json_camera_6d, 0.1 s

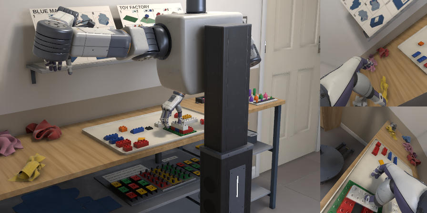R 63 82 1922, 7 95 31, -81 23 -53, 59, tips 15 10 124, 24 84 125, 7 84 125, -10 40 66, -21 39 60. L -368 -141 1512, 3 96 27, 59 21 -78, 96, tips 15 12 123, 21 -106 124, 4 -106 125, -13 -107 122, -28 -104 102. Base. Camera 658, -3 -96 -27
{"right": {"position": [0.063, 0.082, 1.922], "rotation": [0.576, 0.211, -0.790, -0.814, 0.233, -0.531], "gripper": 0.059, "thumb": [0.015, 0.010, 0.124], "index": [0.024, 0.084, 0.125], "middle": [0.007, 0.084, 0.125], "ring": [-0.010, 0.040, 0.066], "little": [-0.021, 0.039, 0.060]}, "left": {"position": [-0.368, -0.141, 1.512], "rotation": [0.808, -0.179, 0.561, 0.588, 0.205, -0.782], "gripper": 0.096, "thumb": [0.015, 0.012, 0.123], "index": [0.021, -0.106, 0.124], "middle": [0.004, -0.106, 0.125], "ring": [-0.013, -0.107, 0.122], "little": [-0.028, -0.104, 0.102]}, "base": [0.000, 0.000, 0.000]}

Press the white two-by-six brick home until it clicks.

{"right": {"position": [0.063, 0.069, 1.918], "rotation": [0.581, 0.205, -0.788, -0.814, 0.178, -0.553], "gripper": 0.053, "thumb": [0.012, 0.017, 0.125], "index": [0.024, 0.084, 0.125], "middle": [0.007, 0.084, 0.125], "ring": [-0.010, 0.040, 0.066], "little": [-0.021, 0.039, 0.060]}, "left": {"position": [-0.368, -0.143, 1.515], "rotation": [0.808, -0.178, 0.561, 0.588, 0.203, -0.783], "gripper": 0.096, "thumb": [0.015, 0.012, 0.123], "index": [0.021, -0.106, 0.124], "middle": [0.004, -0.106, 0.125], "ring": [-0.013, -0.107, 0.122], "little": [-0.028, -0.104, 0.102]}, "base": [0.000, 0.000, 0.000]}
